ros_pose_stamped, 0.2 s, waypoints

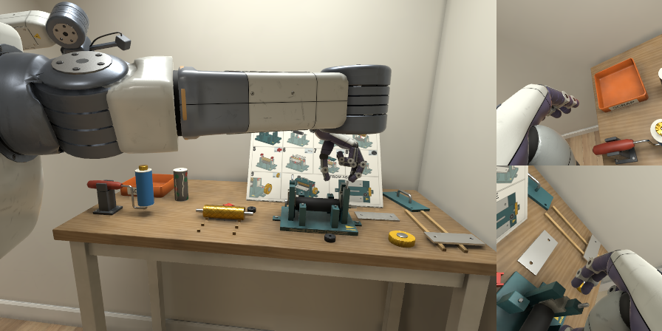R 377 -696 131, -17 4 -98, -25 -97 1, 47, tips 15 16 124, 24 78 126, 6 78 125, -10 40 67, -21 39 59. L 512 -98 276, 0 0 -100, -100 0 0, 96, tips 15 12 123, 21 -106 124, 4 -106 125, -13 -107 122, -28 -104 102. Base. Camera -299 -344 335, 96 -16 -24, -16 -99 1
right_pose: {position: {x: 0.3773, y: -0.6964, z: 0.1308}, orientation: {x: -0.988, y: 0.128, z: 0.087, w: 0.008}}
right_gripper: {position: 0.0470}
right_thumb: {thumb_x: 0.0151, thumb_y: 0.0158, thumb_z: 0.1244}
right_index: {index_x: 0.0240, index_y: 0.0780, index_z: 0.1259}
right_middle: {middle_x: 0.0064, middle_y: 0.0776, middle_z: 0.1253}
right_ring: {ring_x: -0.0100, ring_y: 0.0400, ring_z: 0.0666}
right_little: {little_x: -0.0211, little_y: 0.0386, little_z: 0.0594}
left_pose: {position: {x: 0.5119, y: -0.0975, z: 0.2756}, orientation: {x: 0.707, y: -0.707, z: 0.000, w: 0.000}}
left_gripper: {position: 0.0960}
left_thumb: {thumb_x: 0.0150, thumb_y: 0.0120, thumb_z: 0.1231}
left_index: {index_x: 0.0211, index_y: -0.1056, index_z: 0.1242}
left_middle: {middle_x: 0.0040, middle_y: -0.1062, middle_z: 0.1253}
left_ring: {ring_x: -0.0126, ring_y: -0.1069, ring_z: 0.1215}
left_little: {little_x: -0.0282, little_y: -0.1044, little_z: 0.1022}
base: {forward: 0.0000, left: 0.0000, turn_left: 0.000}

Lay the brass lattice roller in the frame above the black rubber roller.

right_pose: {position: {x: 0.3871, y: -0.6532, z: 0.1498}, orientation: {x: -0.997, y: 0.016, z: 0.072, w: -0.014}}
right_gripper: {position: 0.0474}
right_index: {index_x: 0.0239, index_y: 0.0781, index_z: 0.1259}
right_middle: {middle_x: 0.0063, middle_y: 0.0784, middle_z: 0.1252}
right_ring: {ring_x: -0.0100, ring_y: 0.0400, ring_z: 0.0668}
right_little: {little_x: -0.0208, little_y: 0.0386, little_z: 0.0594}
left_pose: {position: {x: 0.5118, y: -0.0970, z: 0.2758}, orientation: {x: 0.707, y: -0.707, z: 0.000, w: 0.000}}
